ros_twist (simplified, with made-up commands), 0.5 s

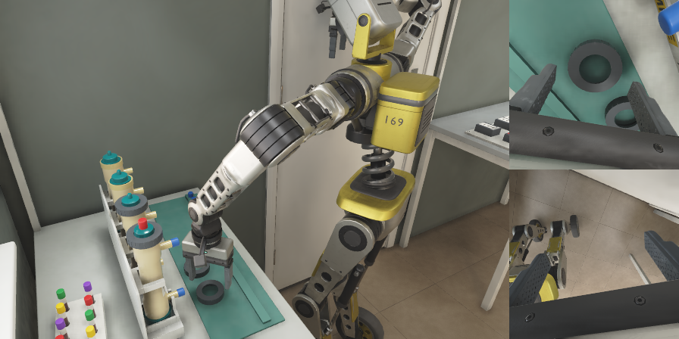R 275 -318 1226, 3 -7 -100, 13 -99 7, 110. L 194 498 817, 0 0 -100, 95 31 0, 84. Base. Camera -291 1003 1503, 50 -72 -48, -82 -58 1

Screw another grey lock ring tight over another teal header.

right_twist: {linear: {x: 0.000, y: 0.000, z: 0.000}, angular: {x: 0.00, y: 0.00, z: 0.00}}
right_gripper: {position: 0.110}
left_twist: {linear: {x: 0.002, y: 0.004, z: -0.060}, angular: {x: 0.01, y: 0.00, z: 0.01}}
left_gripper: {position: 0.084}
cmd_vel: {linear: {x: 0.000, y: 0.000}, angular: {z: 0.000}}
